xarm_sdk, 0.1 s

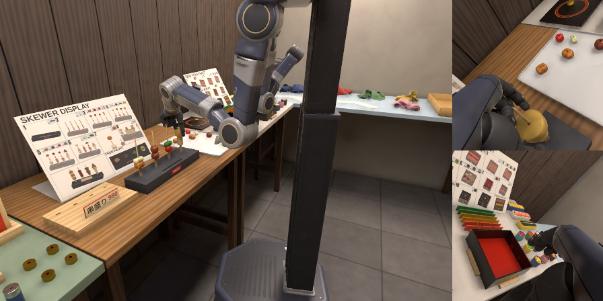R 41 -560 253, 15 -31 -94, 40 -85 34, 96, tips 15 -12 123, 21 106 124, 4 106 125, -13 107 122, -28 104 102. L 412 -60 131, -17 -16 -97, -68 74 0, 33, tips 15 -14 124, 15 -80 125, 6 -44 69, -10 -41 60, -22 -40 54. Base. Camera 40 967 497, 16 -91 -39, -99 -17 -1
right.set_servo_cartesian([41.0, -560.2, 252.9, 160.0, -0.1, 25.0])
right.set_gripper_position(850)
right.move_thumb(15.0, -12.0, 123.1)
right.move_index(21.1, 105.7, 124.2)
right.move_middle(4.0, 106.3, 125.3)
right.move_ring(-12.5, 106.7, 121.6)
right.move_little(-28.1, 104.4, 102.2)
left.set_servo_cartesian([412.0, -60.4, 131.0, -179.8, -13.1, -137.4])
left.set_gripper_position(294)
left.move_thumb(14.6, -13.8, 124.2)
left.move_index(14.7, -80.2, 125.5)
left.move_middle(6.3, -43.9, 68.6)
left.move_ring(-9.7, -41.1, 60.4)
left.move_little(-21.9, -40.5, 54.2)
base.move(0.0, 0.0, 0.0)

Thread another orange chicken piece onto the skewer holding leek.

right.set_servo_cartesian([40.9, -559.9, 253.1, 159.9, -0.1, 25.0])
right.move_thumb(14.9, -12.0, 123.1)
left.set_servo_cartesian([412.0, -60.4, 131.1, -179.8, -13.1, -137.4])
left.set_gripper_position(299)
left.move_thumb(14.7, -13.4, 124.2)
left.move_index(14.7, -80.6, 125.5)
left.move_middle(6.3, -43.8, 73.0)
left.move_ring(-9.7, -41.1, 64.4)
left.move_little(-21.9, -40.5, 56.2)
base.move(-0.1, 0.0, 0.0)
